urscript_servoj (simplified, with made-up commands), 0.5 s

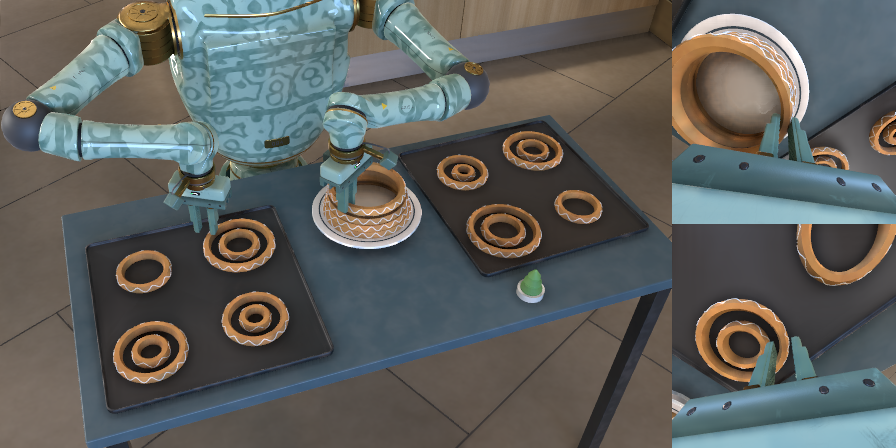R joints 92 56 -96 133 -136 100 78, 383 -212 50, 1 0 -100, -50 -86 0, 22. L joints 90 22 -79 105 123 -124 -21, 469 58 109, -1 1 -100, 58 -81 -1, 13. Torso joints 224. Base. Camera 1516 -326 1084, -69 24 -68, 32 95 0
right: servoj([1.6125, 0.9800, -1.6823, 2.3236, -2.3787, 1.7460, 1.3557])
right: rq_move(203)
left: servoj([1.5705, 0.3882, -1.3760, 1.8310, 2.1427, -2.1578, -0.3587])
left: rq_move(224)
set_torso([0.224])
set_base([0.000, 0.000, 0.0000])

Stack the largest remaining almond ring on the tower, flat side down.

left: servoj([1.5501, 0.3909, -1.3794, 1.8344, 2.1183, -2.1497, -0.3649])
left: rq_move(235)
